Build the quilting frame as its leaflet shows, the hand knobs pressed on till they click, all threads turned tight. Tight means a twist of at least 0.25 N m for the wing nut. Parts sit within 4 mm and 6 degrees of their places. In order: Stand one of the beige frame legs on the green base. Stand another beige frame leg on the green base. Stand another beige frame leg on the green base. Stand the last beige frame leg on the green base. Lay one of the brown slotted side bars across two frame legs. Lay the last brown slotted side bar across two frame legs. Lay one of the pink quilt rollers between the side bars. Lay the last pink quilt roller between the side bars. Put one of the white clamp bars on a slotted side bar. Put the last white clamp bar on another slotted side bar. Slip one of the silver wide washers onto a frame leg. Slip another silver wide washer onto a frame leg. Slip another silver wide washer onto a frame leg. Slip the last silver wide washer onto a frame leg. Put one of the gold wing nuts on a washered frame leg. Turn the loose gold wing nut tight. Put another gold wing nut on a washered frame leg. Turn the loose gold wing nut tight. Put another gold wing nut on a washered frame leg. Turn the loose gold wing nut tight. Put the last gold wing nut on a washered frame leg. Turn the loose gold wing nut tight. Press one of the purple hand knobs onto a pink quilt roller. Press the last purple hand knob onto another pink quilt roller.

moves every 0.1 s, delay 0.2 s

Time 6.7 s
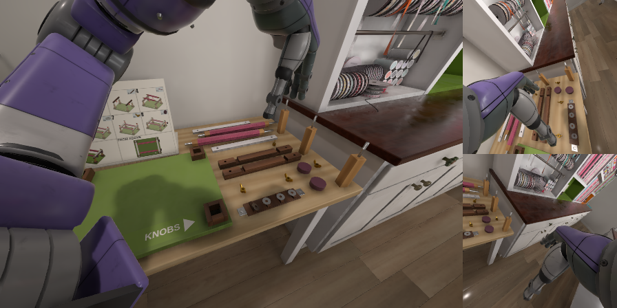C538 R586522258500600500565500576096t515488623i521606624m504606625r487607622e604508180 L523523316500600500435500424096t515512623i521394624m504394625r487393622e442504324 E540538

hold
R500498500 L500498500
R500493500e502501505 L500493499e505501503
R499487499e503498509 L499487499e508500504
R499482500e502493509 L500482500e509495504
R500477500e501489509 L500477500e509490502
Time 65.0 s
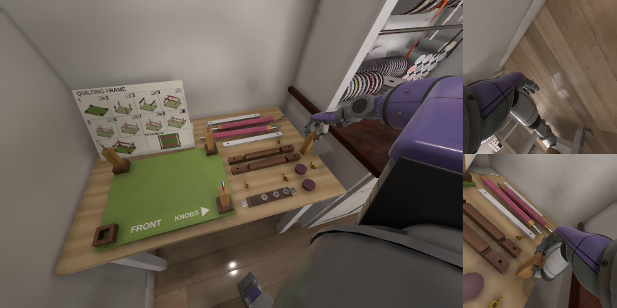C550 R585613371500600500457501590023t515525624i524563625m507563625r490540559e610525289 L496710137592540493533436569096t515512623i521394624m504394625r487393622e451600167 E460550

hold
Rm499491497r500501499
hold
R500491499
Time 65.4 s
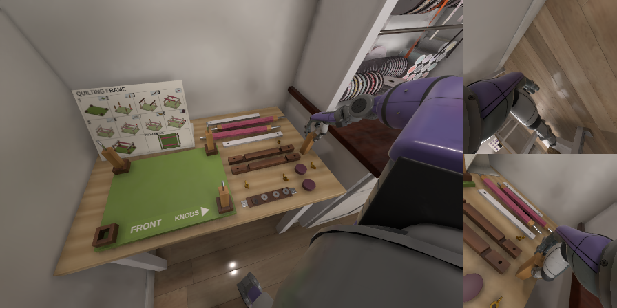C550 R585613371500600500457501590023t515525624i524563625m506563625r490542557e610525290 L496710137592540493533436569096t515512623i521394624m504394625r487393622e451600167 E460550

R499477499r499501499
R490468495500498500500e505491487
R476466488500495500500
R463475482500492501500
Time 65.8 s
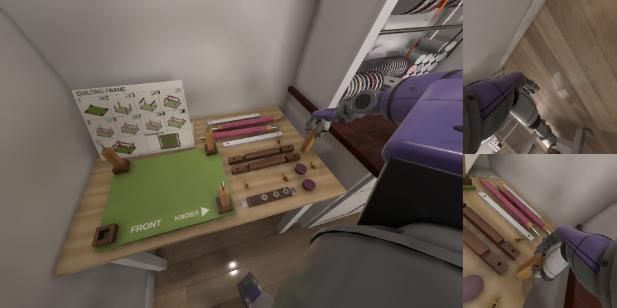C550 R584606370500600500456500590023t515525624i524563625m506563625r489543555e611522286 L496710137592540493533436569096t515512623i521394624m504394625r487393622e451600167 E460550

R456488477499490500500
R451496475499489500500
R449499475500489500500
R450499475500489501500e498499505
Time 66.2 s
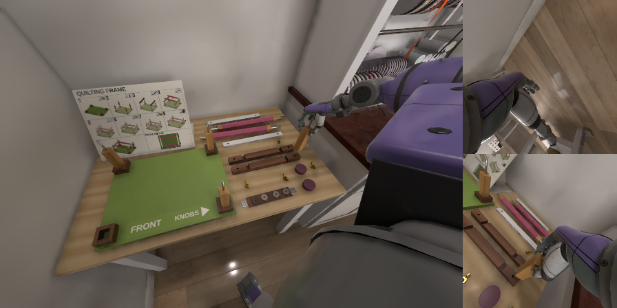C550 R569599363501600499446501584023t515525624i524563625m506563625r489543555e612518284 L496710137592540493533436569096t515512623i521394624m504394625r487393622e451600167 E460550

R450499475500489501500e498504507
R450499475500489501500e496507511
R450499476499490500500e495508515
R449499475499489500500e493511518
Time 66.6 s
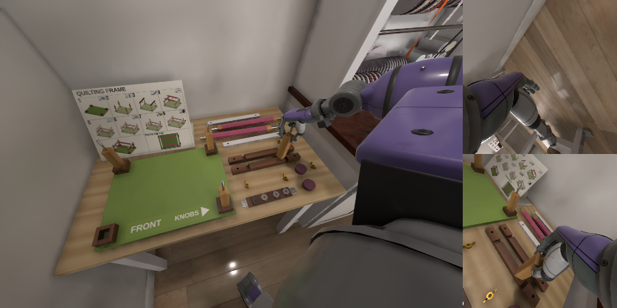C550 R549599353500600500434500575023t515525624i524563625m506563625r489543555e611517286 L496710137592540493533436569096t515512623i521394624m504394625r487393622e451601167 E460550

R449499475500489501500
R450499474500489501500
R450498475500489501500
R450499475499489500500
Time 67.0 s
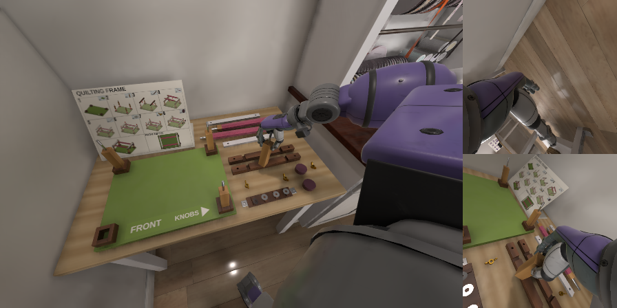C550 R526598341500600500422500563023t515525624i524563625m506563625r489543555e607522295 L496710137592540493533436569096t515512623i521394624m504394625r487393622e450600167 E460550

R450499475499489500500
R450499475500489500500
R449499475500489500500
R451499475500489500500
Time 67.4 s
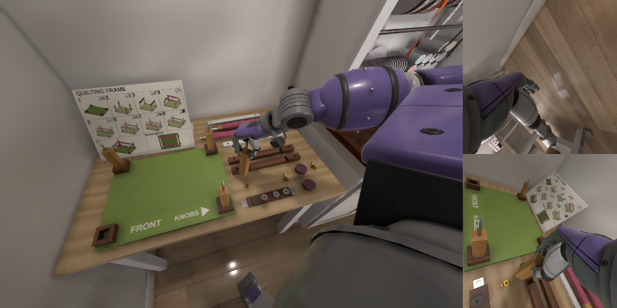C550 R508598332500600499414501551023t515525624i524563625m506563625r489543555e601527305 L496710137592540493533436569096t515512623i521394624m504394625r487393622e450600167 E460550

R451499476500490501500e459518532
R451499475500490501500e454515531
R450499475500489500500e450515529
R450499474500489500500e447516525
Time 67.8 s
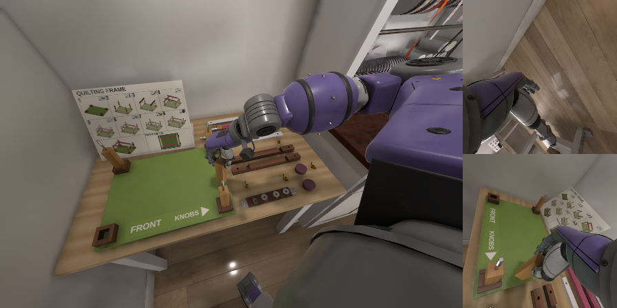C550 R484598321500600499407500536023t515525624i524563625m506563625r489543555e581537322 L496710137592540493533436569096t515512623i521394624m504394625r487393622e451600167 E460550

R451499475500489500500e446514520
R451499476500489501500e445512516
R450498475500489501500
R451498475500490500500
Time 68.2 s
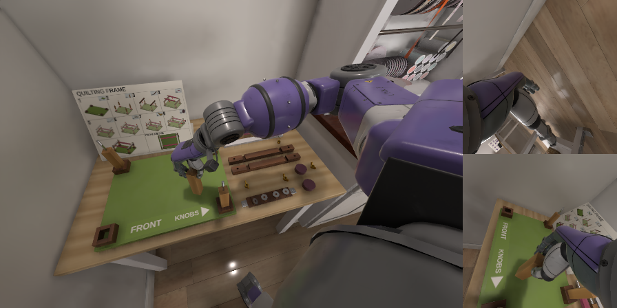C550 R466598312501600499403501523023t515525624i524563625m506563625r489543555e564542330 L496710137592540493533436569096t515512623i521394624m504394625r487393622e451601167 E460550

R450498475500490500500
R451499475500489501500
R450499475500489501500e445501496
R451498475501489501500
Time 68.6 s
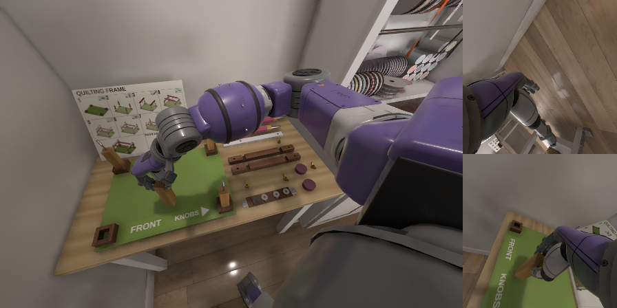C550 R443597300501600499400501506023t515525624i524563625m506563625r489543555e535546333 L496710137592540492533436569096t515512623i521394624m504394625r487393622e450600167 E460550

R451498476501490501500
R450499475500489501500
R450499475500489501500
R452498475500490501500e452496478
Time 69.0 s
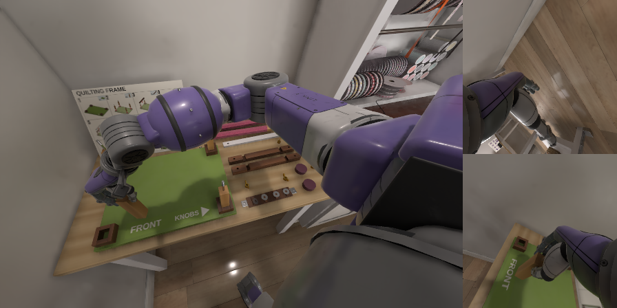C550 R425596291501600500400501492023t515525624i524563625m506563625r489543555e518546331 L496709137592540493533436569096t515512623i521394624m504394625r487393622e450600167 E460550

R452498476500490500500
R461502481500492501500
R474509488500495501500
R487510494500497501500
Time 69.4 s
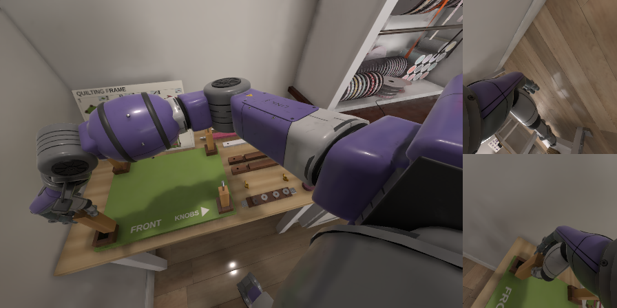C550 R405596281501600500403501477023t515525624i524563625m506563625r489543555e498545322 L496710137592540493533436569096t515512623i521394624m504394625r487393622e451600167 E460550

hold
hold
hold
hold
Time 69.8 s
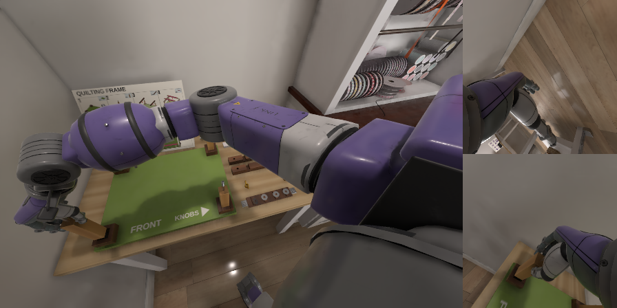C550 R400599279500600500404500474023t515525624i524563625m506563625r489543555e491547317 L496710137592540493533436569096t515512623i521394624m504394625r487393622e451600167 E460550

hold
R500501500
R500503500501501500500
R500505500
R501506499501501499500
R501506500i498489497m500491496
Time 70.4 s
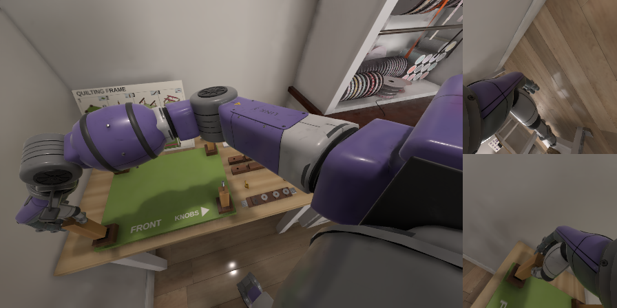C550 R400600279500600500403500474023t515525624i524563625m506563625r489543555e491547317 L496710137592540493533436569096t515512623i521394624m504394625r487393622e451600167 E460550

R500505500
R500506501
R500506500
R500506500
